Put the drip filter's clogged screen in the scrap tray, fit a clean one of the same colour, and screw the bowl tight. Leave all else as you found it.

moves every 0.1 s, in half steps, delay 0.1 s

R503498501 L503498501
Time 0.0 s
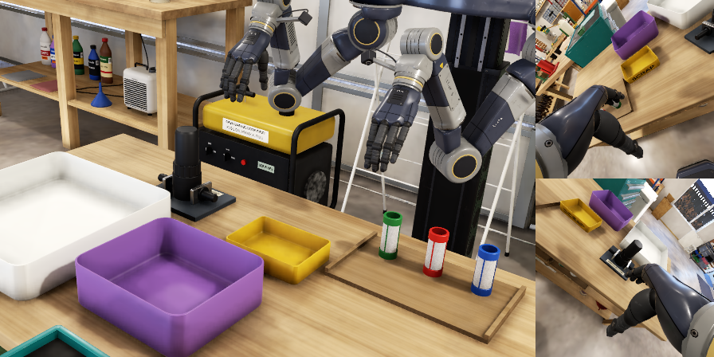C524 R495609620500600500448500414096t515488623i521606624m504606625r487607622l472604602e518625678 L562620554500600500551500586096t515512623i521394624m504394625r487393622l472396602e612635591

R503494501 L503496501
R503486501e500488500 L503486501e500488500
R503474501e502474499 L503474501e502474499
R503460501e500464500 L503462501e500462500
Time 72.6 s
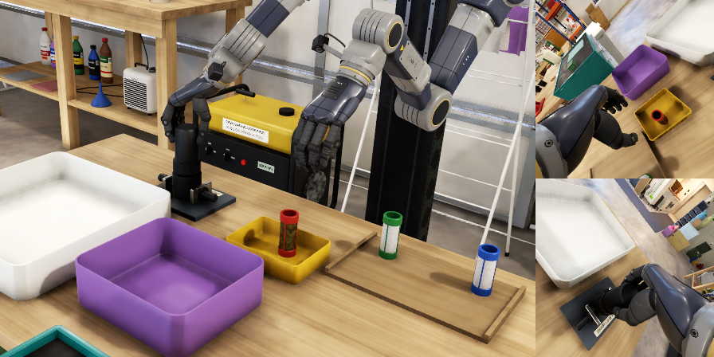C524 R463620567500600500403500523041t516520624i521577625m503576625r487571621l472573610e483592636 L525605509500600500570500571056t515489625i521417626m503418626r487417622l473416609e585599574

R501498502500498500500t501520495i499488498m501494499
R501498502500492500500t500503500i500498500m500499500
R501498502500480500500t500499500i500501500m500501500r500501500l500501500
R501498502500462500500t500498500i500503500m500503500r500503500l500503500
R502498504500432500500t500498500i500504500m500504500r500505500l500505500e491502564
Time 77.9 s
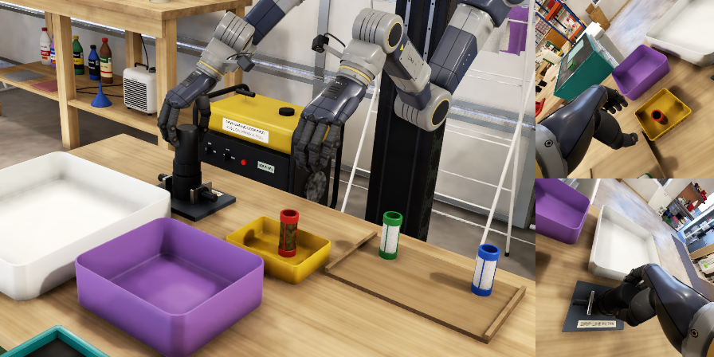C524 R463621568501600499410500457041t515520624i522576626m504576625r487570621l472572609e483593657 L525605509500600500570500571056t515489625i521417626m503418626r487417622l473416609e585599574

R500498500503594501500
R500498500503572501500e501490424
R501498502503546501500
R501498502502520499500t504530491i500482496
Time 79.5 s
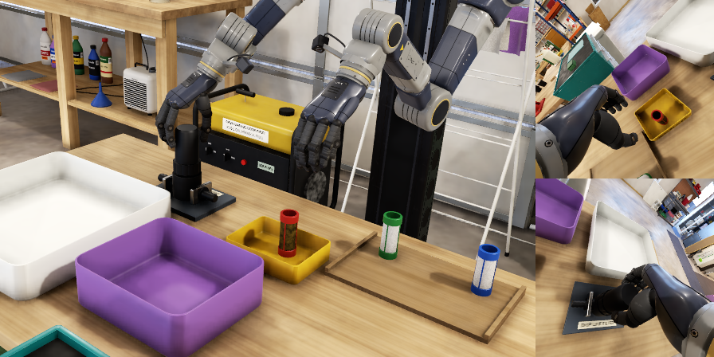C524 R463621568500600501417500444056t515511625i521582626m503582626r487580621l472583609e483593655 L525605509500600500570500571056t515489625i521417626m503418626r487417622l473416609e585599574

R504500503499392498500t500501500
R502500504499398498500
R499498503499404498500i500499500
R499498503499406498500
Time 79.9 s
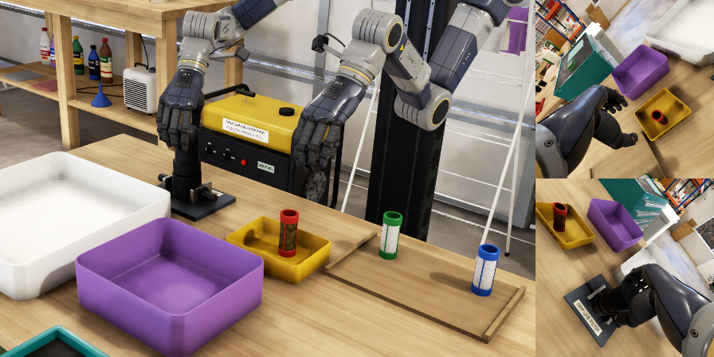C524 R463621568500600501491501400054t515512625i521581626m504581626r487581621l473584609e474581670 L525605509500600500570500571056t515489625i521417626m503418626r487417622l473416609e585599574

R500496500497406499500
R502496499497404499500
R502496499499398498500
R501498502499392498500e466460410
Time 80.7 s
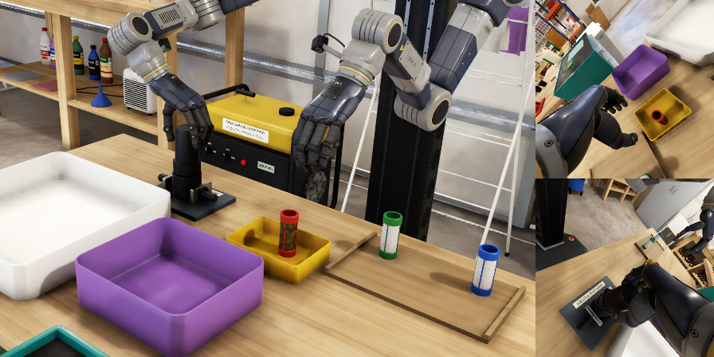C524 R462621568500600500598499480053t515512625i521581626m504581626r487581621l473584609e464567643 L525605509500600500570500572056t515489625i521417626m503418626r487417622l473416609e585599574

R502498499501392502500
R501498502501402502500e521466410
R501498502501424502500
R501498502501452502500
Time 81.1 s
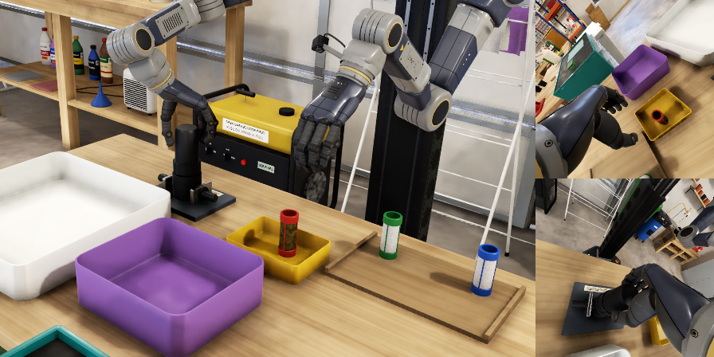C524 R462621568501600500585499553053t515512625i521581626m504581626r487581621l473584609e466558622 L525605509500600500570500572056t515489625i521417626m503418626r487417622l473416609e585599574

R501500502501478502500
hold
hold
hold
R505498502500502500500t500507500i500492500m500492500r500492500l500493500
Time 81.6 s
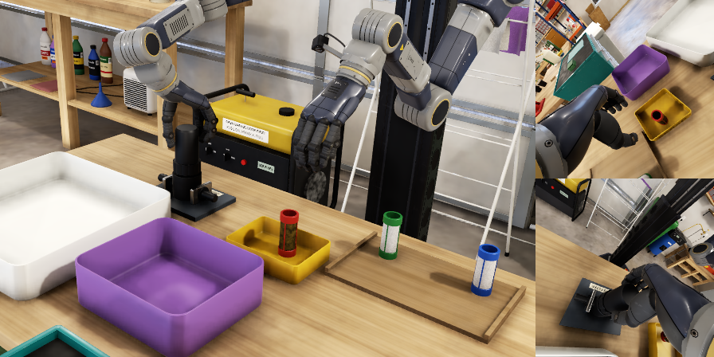C524 R462621568500600500575500566053t515512625i521581626m504581626r487581621l473584609e467557617 L525605509500600500570500571056t515489625i521417626m503418626r487417621l473416609e585599574

R505498502500504500500t500512500i500488500m500488500r500489500l500489500
R503498501500508500500t500501500i500499500m500499500r500494500l500493500
R501498502498516501500t500509499i499496499m500499499r500498500
R503500501498534501500t502523494i499489497m500495497
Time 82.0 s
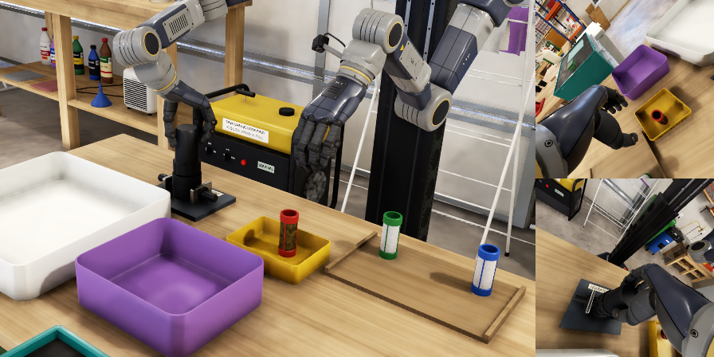C524 R462621568500600500578499562045t515516625i522577626m504577626r487572621l473574609e467557618 L525605509500600500570500571056t515489625i521417626m503418626r487417621l473416609e585599574

R503500501500552500500t503535489i499481496m500490497e490510529
R504498500500576500500i499482495m500490497
R505498502500596500500t503534489i499477495m500485497r500496500l500496500
R505498502498602501500e489538596
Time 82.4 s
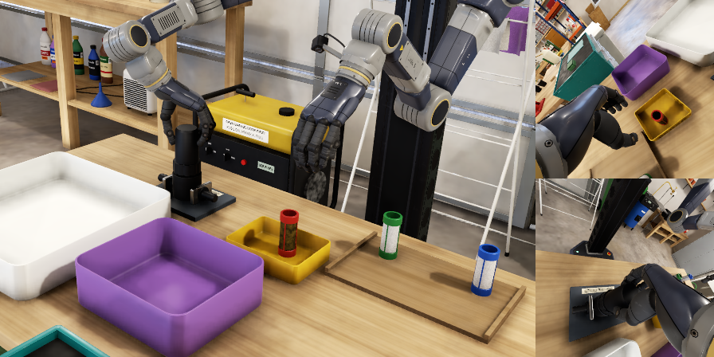C524 R462621568500600500598500519041t516521624i521576625m504577625r487572621l473575609e465560626 L525605509500600500570500571056t515489625i521417626m503418626r487417622l473416609e585599574

R505498502500604500500
R504500500500606500500e508540605
R504500500500604500500t502532490i499479495m500487497
R503500501500604500500t501530490i499480495e525534592
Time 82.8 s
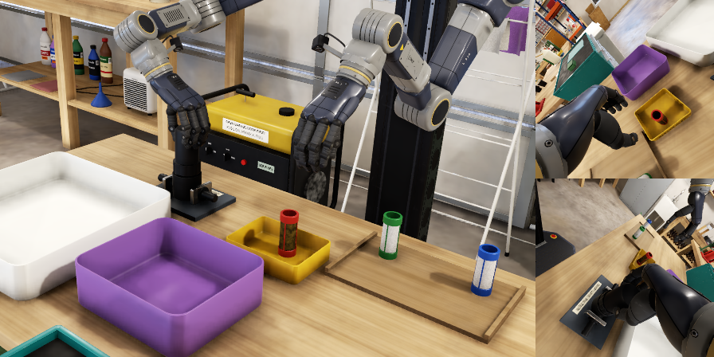C524 R462621569500600500582500443040t516520624i522575626m504577626r487569621l473571609e464569649 L525605509500600500570500571056t515489625i521417626m503418626r487417621l473416609e585599574

R502500499500604500500t501529492i499481496m501488497
R502500499500600500500t501528492i499482496
R502500499501594502500t501526492m501489497
R502500499501590502500t501526493i499483496m500489497
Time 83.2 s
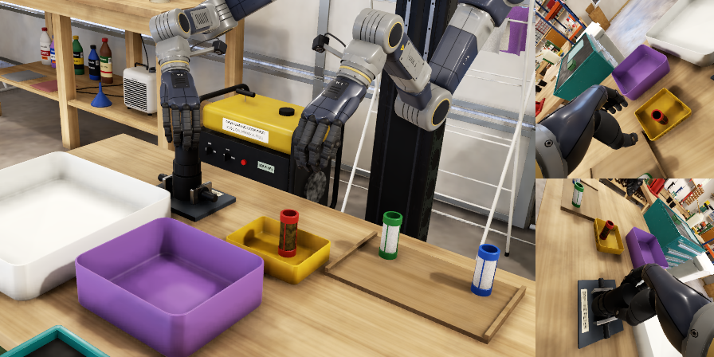C524 R463621568500600500520500402041t515520624i522576626m505577626r487569621l473571609e470576667 L525605509500600500570500572056t515489625i521417626m503418626r487417622l473416609e585599574

R502500499500590500500
R500500500500594500500
R500500500501600502500
R500500500501604502500t502527492i498483496e525546437
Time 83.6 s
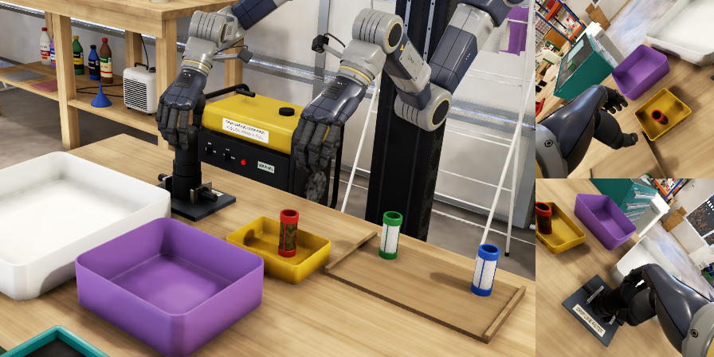C524 R463621568500600500452500412041t515520624i522575626m504577626r487569621l473571609e477584669 L525605509500600500570500572056t515489625i521417626m503418626r487417621l473416609e585599574

R498500501500606500500
R498498501500606500500t502528492i498482496m500488497e509522404
R498498501503606501500t502530491i499481496
R499500503503596501500
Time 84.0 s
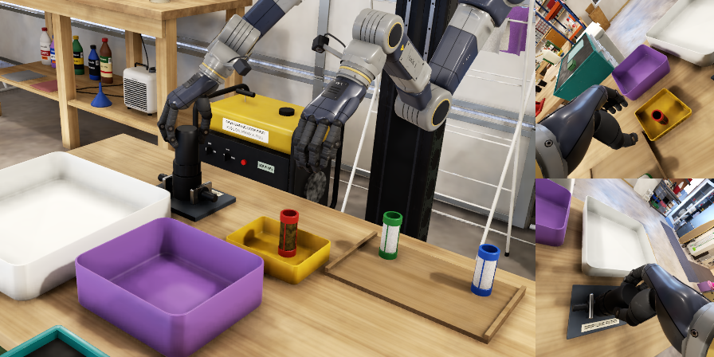C524 R463621567500600499404500473041t515520624i521575626m504576626r487569621l473571609e481592653 L525605509500600500570500572056t515489625i521417626m503418626r487417621l473416609e585599574

R500498504501574502500e505494427
R500498504501548502500i499482496
R502498504500522500500
hold
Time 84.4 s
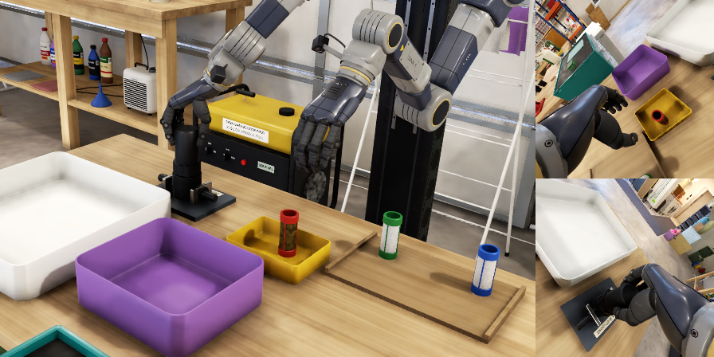C524 R463621567499600500402499521041t515520624i522575626m504576626r487569621l473571609e483592637 L525605509500600500570500571056t515489625i521417626m503418626r487417622l473416609e585599574

Rt502529492
hold
R503498501500500500500
hold
hold
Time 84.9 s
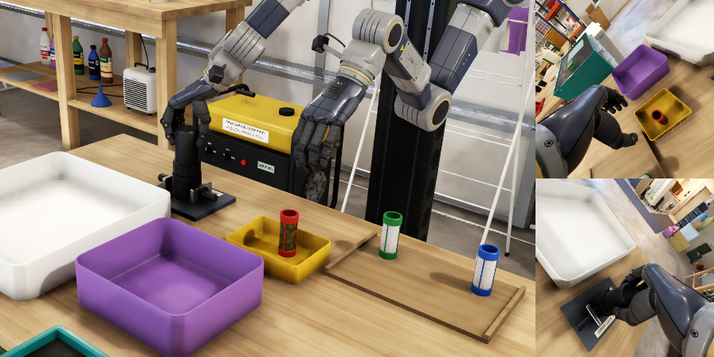C524 R463621567499600500403500523041t515520624i522575626m504576626r487569621l473571609e483592636 L525605509500600500570500571056t515489625i521417626m503418626r487417622l473416609e585599574

hold
R503498501500500500500
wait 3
R502498504500496500500t501522495i499487497m500491498
R503498505500492500500t500508499i500495500m500497500
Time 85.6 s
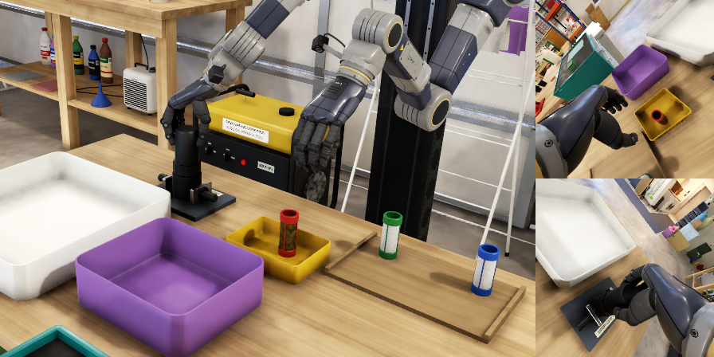C524 R462621567500600500403500522041t515520624i522575626m504576626r487569621l473571609e483592636 L525605509500600500570500571056t515489625i521417626m503418626r487417622l473416609e585599574

R503498505500480500500t500499500i500501500m500501500r500501500l500501500
R502498504502462499500t499498500i500502500m500502500r500503500l500503500
R502500504502434499500t499497500i500503500m500504500r500504500l500504500e492502562
R504500503500410500500t498497500i500504500m500505500r500505500l500505500
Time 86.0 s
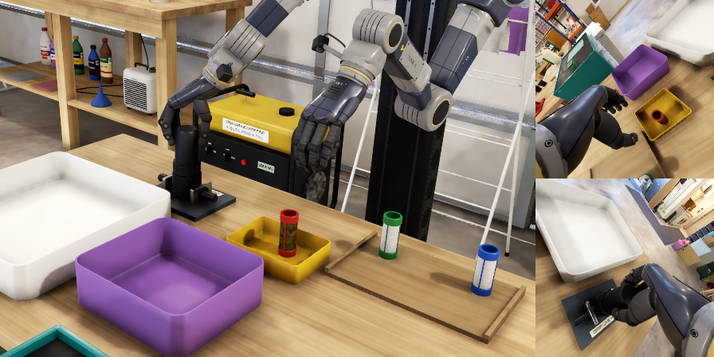C524 R462621567500600501400500500046t517516625i522577626m504578626r487571621l473573609e483593641 L525605509500600500570500571056t515489625i521417626m503418626r487417621l473416609e585599574

R504498505498400501500t498494500i500505500r500510500l500508500e493492597
R504498503498396501500t499496500i499502500m500501500l500508500
R504498503499396498500t500499500e482466582
R504498503499398498500
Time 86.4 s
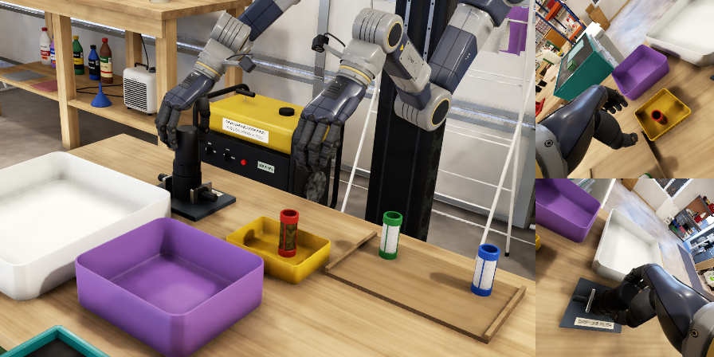C524 R463622568500600501435501424055t515512625i521581626m504582626r487581621l473582609e479589664 L525605509500600500570500571056t515489625i521417626m503418626r487417622l473416609e585599574

R504498503497402499500l500501500
R501498502497408499500
R499496503498412501500
R501494502497412499500
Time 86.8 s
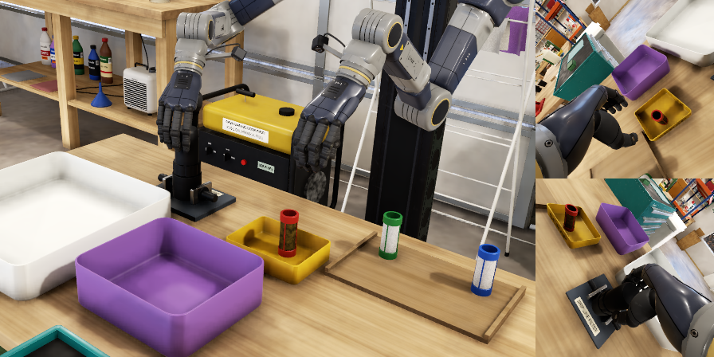C524 R463622568499600501500501400053t515513625i521581626m504582626r487581621l472583609e472578670 L525605509500600500570500571056t515489625i521417626m503418626r487417622l473416609e585599574

R500496500499408498500
R502498499499402498500
R502498499499400498500
R500496500498398501500e470462410
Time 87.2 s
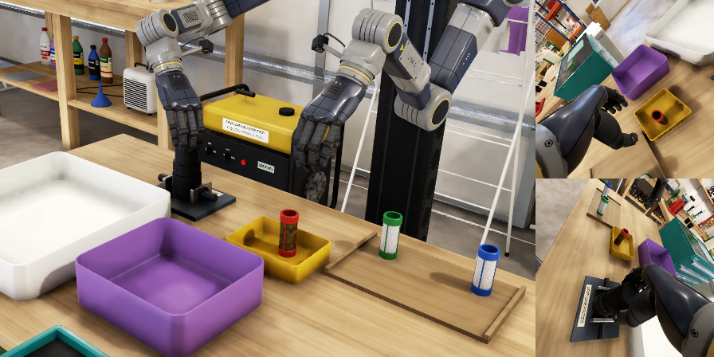C524 R462622569500600501559500419053t515513625i521581626m504582626r487581621l472583609e468573663 L525605509500600500570500571056t515489625i521417626m503418626r487417622l473416609e585599574

R500496500498398501500
R501498502500398500500
R503498501500398500500e497456388
R502498499500398500500
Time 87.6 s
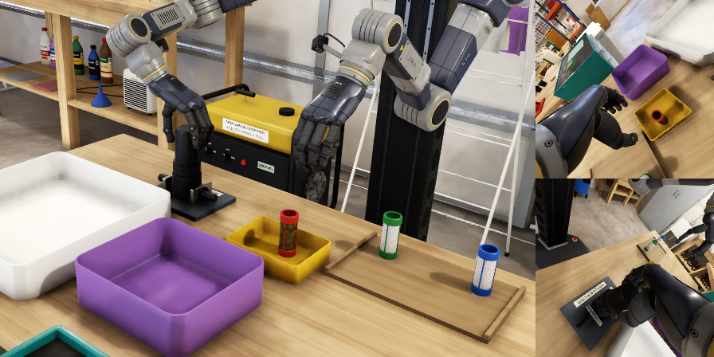C524 R462621568501600500599499484053t515513625i521581626m504582626r487581621l472583609e463566642 L525605509500600500570500572056t515489625i521417626m503418626r487417622l473416609e585599574

R502498499501408502500
R503500501501426502500
R501498502501452502500
R501498502501478502500
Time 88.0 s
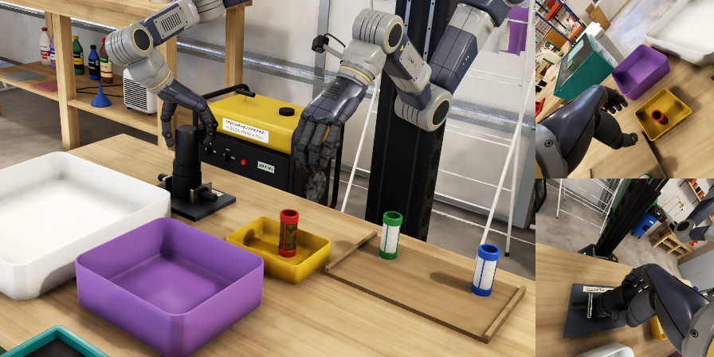C524 R462621568501600500589499545053t515513625i521581626m504582626r487581621l472583609e465559623 L525605509500600500570500572056t515489625i521417626m503418626r487417622l473416609e585599574

hold
hold
hold
R503500501500502500500t500507500i500493500m500492500r500492500l500494500
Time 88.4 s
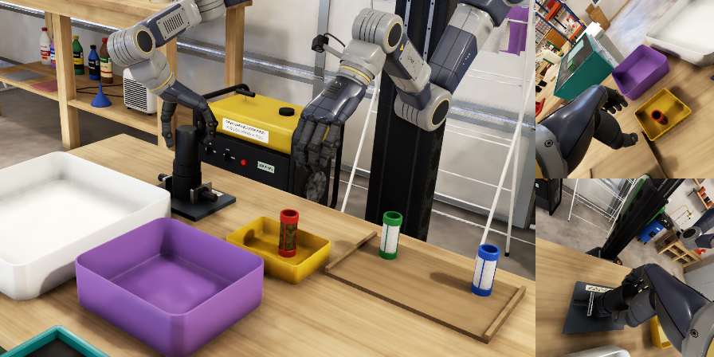C524 R462621568500600500587499550053t515513625i521581626m504582626r487581621l472583609e466558620 L525605509500600500570500571056t515489625i521417626m503418626r487417622l473416609e585599574

R503500501498504501500t500512500i500488500m500487500r500488500l500489500
R504498503498508501500t500512499i500487499m500487499r500488500l500490500
R503498501500516500500t500505499i500495499m500497499r500496500e496496506
R502498499500534500500t502520495i500490497m500495497
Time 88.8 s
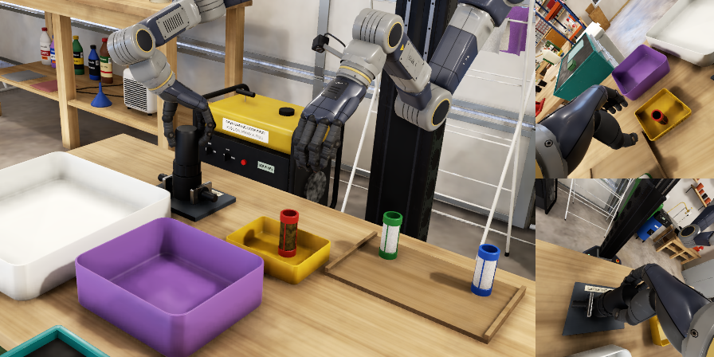C524 R462621568501600500590499544043t515516625i521575626m504575627r487569622l472572610e466558622 L525605509500600500570500571056t515489625i521417626m503418626r487417622l473416609e585599574

R500498500501554502500t503534489i499484495m501492496
R503498501500576500500t504536488i499480495m501489496
R505498502498594501500t503535488i499477494m500486496r500498500l500498500e489532592
R505498502498602501500m500485496
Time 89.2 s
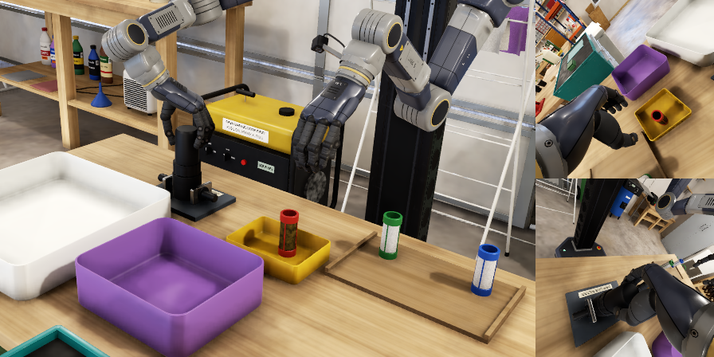C524 R462622568500600501600500500041t515521624i522576625m504577625r487570622l472572610e464562631 L525605509500600500570500571056t515489625i521417626m503418626r487417621l473416609e585599574

R505498502500602500500t503531490i498478495m500486496
R504498500500602500500t502524494i498483497m501488498e516536601
R504498500500604500500
R504498500500604500500t502526493i499481496m500488497
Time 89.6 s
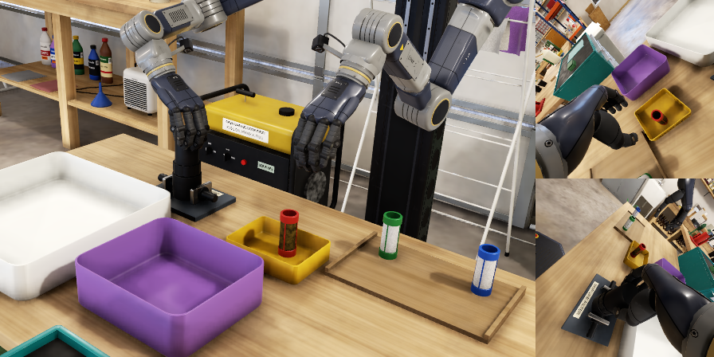C524 R462622569500600501571500430041t515520624i521576626m504577626r487568622l472570610e465570654 L525605509500600500570500571056t515489625i521417626m503418626r487417622l473416609e585599574

R504498498500602500500
R502498499500598500500t503530491i499480496e539542543
R502498499500592500500t503535488i499478494m501487496
R502498499500592500500
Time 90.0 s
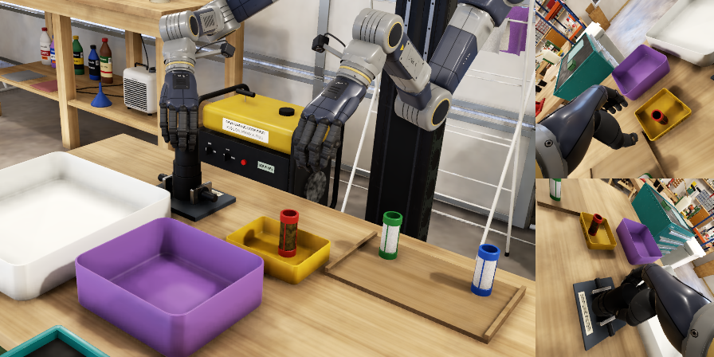C524 R463622568501600500503500400041t516520624i521576626m503576626r487568622l472570610e472578669 L525605509500600500570500572056t515489625i521417626m503418626r487417622l473416609e585599574

R502498499501592502500t503535488i499477494
R500498500501584502500
R500498500499570503500
R500496500499546503500
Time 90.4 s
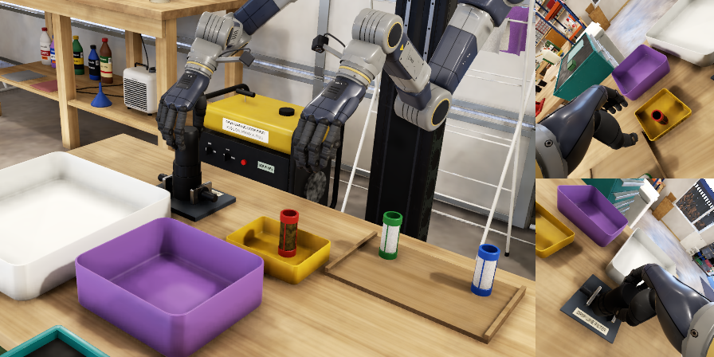C524 R463622568500600500443500418041t515520624i521576625m504576626r487568622l472570610e479587667 L525605509500600500570500571056t515489625i521417626m503418626r487417622l473416609e585599574

R498496501500520500500t503532490i499479496
Rt502525493i499484496m501490497
R501496502501500502500t502529492i499482496m501489497
Rt503532490i499480495m500488497
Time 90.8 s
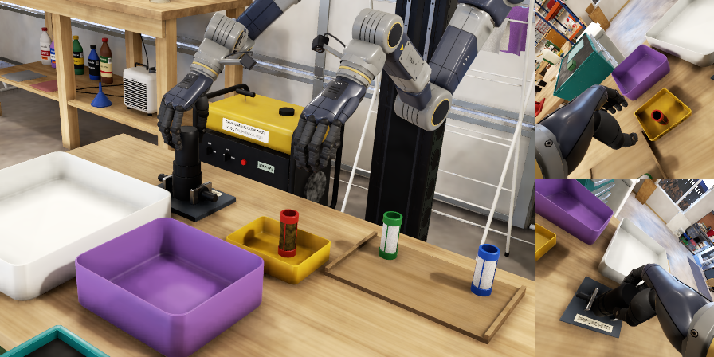C524 R463622568501600499431500428041t516519624i521576626m504576626r487568622l472570610e481591664 L525605509500600500570500571056t515489625i521417626m503418626r487417622l473416609e585599574

Rt503536488i499478495m500487497
R501498502500510500500
R501498502500528500500m501487496
R501498502500544500500i499478494
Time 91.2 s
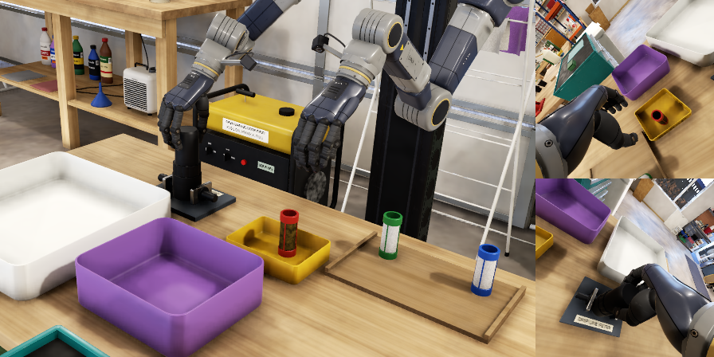C524 R463622568500600500427500432041t516520624i521576626m504576626r487568622l472570610e482591663 L525605509500600500570500571056t515489625i521417626m503418626r487417621l473416609e585599574

R500498500501552502500t502528492i499482496m501489497e500508453
R500498500503552501500
R499498503500550500500t505532490i498480495m500487496
R499498503500546500500t507536488i498479495m500486496
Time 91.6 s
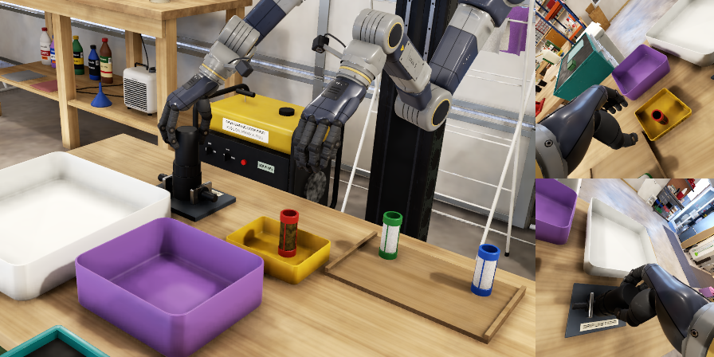C524 R463622567500600500407500463041t512519624i522575626m505577626r487568622l472570610e483593654 L525605509500600500570500572056t515489625i521417626m503418626r487417621l473416609e585599574

R500498504500538500500t508536488
R500498504500530500500t509536488r501495499
R500498504502524499500t511536488
R501496506502516499500e493492481
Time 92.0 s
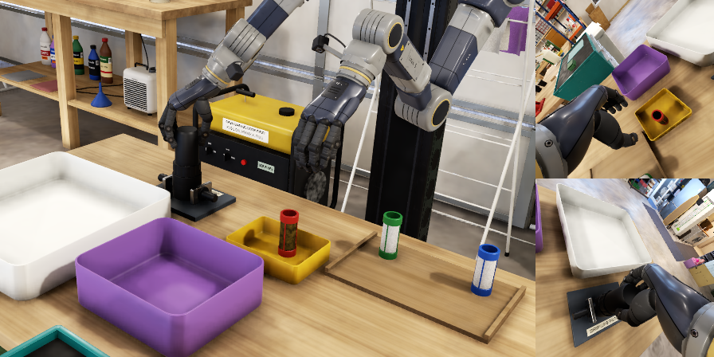C524 R463622567500600500401500490041t511520624i522574626m505577626r488567622l472570610e484594645 L525605509500600500570500572056t515489625i521417626m503418626r487417621l473416609e585599574

Rt511536488m499486496r500499499
hold
Rt512537488r500498499
Rr500496499
hold
Rt513537487
Ri497479494r500498500
hold
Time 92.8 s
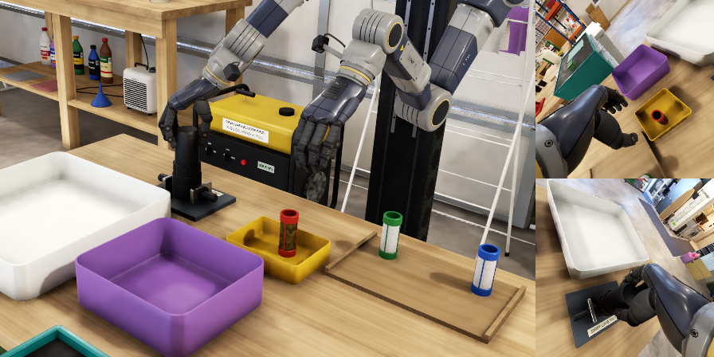C524 R463622567500600500400500492041t512519624i523574626m505577626r487567621l472570610e483594645 L525605509500600500570500571056t515489625i521417626m503418626r487417622l473416609e585599574

R503498501500500500500t514537487r501500500
hold
R502498504
Rt514537487r500498499
R503498501500500500500
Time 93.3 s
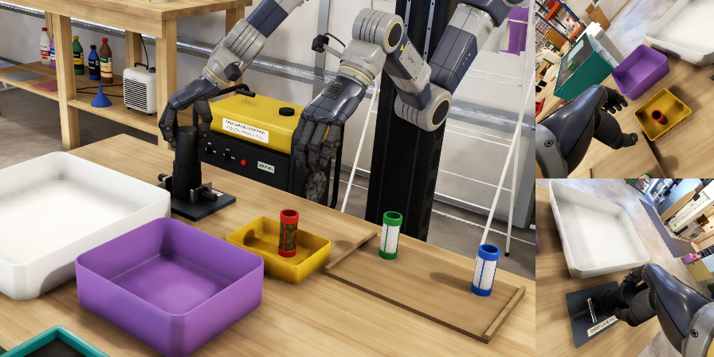C524 R463622567500600499400500490040t513520624i522574626m505576626r488567621l472570610e483594645 L525605509500600500570500571056t515489625i521417626m503418626r487417621l473416609e585599574

hold
hold
hold
Rt510527493i498485497m500490498
